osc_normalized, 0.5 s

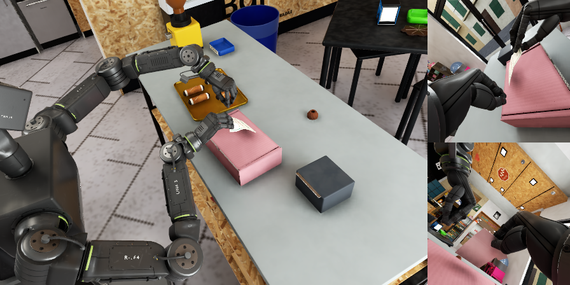R 609 51 161, 89 15 -42, 42 7 91, 0, tips 13 34 104, 18 42 105, 3 43 105, -10 37 101, -23 40 92. L 651 163 137, 11 -17 -98, -55 81 -21, 0, tips 13 -35 104, 18 -43 106, 3 -41 105, -11 -43 102, -23 -44 91. Base. Camera 379 -653 812, 17 69 -70, 92 -36 -13

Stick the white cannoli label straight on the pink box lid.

[-0.003, -0.006, -0.001, 0.000, 0.000, 0.000, 1.00, 0.000, 0.000, 0.000, 0.000, 0.000, 0.000, 0.000, 0.000, 0.000, 0.000, 0.000, 0.000, 0.000, 0.000, 0.000, 0.000, 0.000, 0.000, 0.000, 0.000, 0.000, 1.00, 0.000, 0.000, 0.000, 0.000, 0.000, 0.000, 0.000, 0.000, 0.000, 0.000, 0.000, 0.000, 0.000, 0.000, 0.000, 0.000, 0.000, 0.000]
